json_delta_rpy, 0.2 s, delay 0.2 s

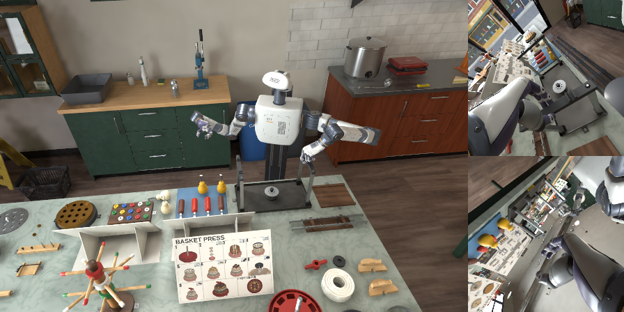R 249 -460 236, 100 2 0, -2 100 -2, 36, tips 15 21 124, 24 72 125, 6 72 125, -10 40 66, -21 39 59. L 412 210 275, -2 -2 -100, -33 94 -2, 15, tips 16 -25 124, 24 -55 125, 7 -55 124, -10 -43 56, -21 -38 54. Base. Camera 1674 139 1274, -76 -21 -62, -24 97 -3

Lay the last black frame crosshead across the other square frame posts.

{"left": {"position": {"x": -0.1, "y": 0.0, "z": -0.4}, "grip": 0.00, "thumb": {"thumb_x": -0.4, "thumb_y": 4.5, "thumb_z": 1.5}, "index": {"index_x": 0.6, "index_y": -2.3, "index_z": 0.8}, "middle": {"middle_x": 0.4, "middle_y": -2.0, "middle_z": 1.0}}}
